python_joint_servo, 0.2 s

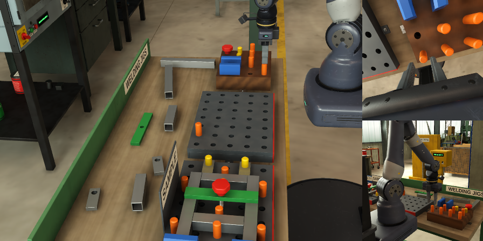R joints 21 16 122 0 42 -21, 314 -100 123, -1 0 -100, -1 -100 0, 35. Torso joints 526. Base. Camera 315 1428 842, 17 -82 -54, -98 -17 -6
arm.servo_j([0.371, 0.285, 2.133, -0.007, 0.726, -0.358])
arm.gripper.move(0.035)
torso.move(0.526)
base.move(0.000, 0.000, 0.000)

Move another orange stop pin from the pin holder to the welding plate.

arm.servo_j([0.375, 0.315, 2.140, -0.007, 0.691, -0.362])
